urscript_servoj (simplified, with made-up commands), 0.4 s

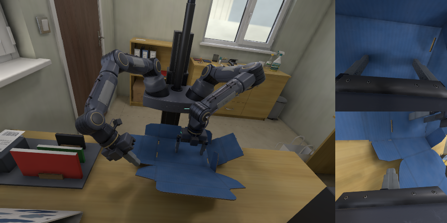R joints 18 67 13 43 9 75 -14, 653 -196 70, 2 66 -75, 2 75 66, 0. L joints 5 67 38 83 -63 65 56, 520 35 15, 0 0 -100, 3 100 0, 109. Torso joints 484. Base. Camera 1058 -146 560, -85 8 -53, 2 99 12
right: servoj([0.3147, 1.1657, 0.2334, 0.7493, 0.1629, 1.3029, -0.2364])
right: rq_move(255)
left: servoj([0.0916, 1.1618, 0.6685, 1.4409, -1.1077, 1.1313, 0.9738])
left: rq_move(1)
set_torso([0.484])
set_base([0.000, 0.000, 0.0000])

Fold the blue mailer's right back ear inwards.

right: servoj([0.3304, 1.2010, 0.2336, 0.7916, 0.1722, 1.2174, -0.2519])
left: servoj([0.0940, 1.1771, 0.6586, 1.4378, -1.1166, 1.1191, 0.9749])
set_torso([0.483])
set_base([0.000, 0.000, 0.0001])
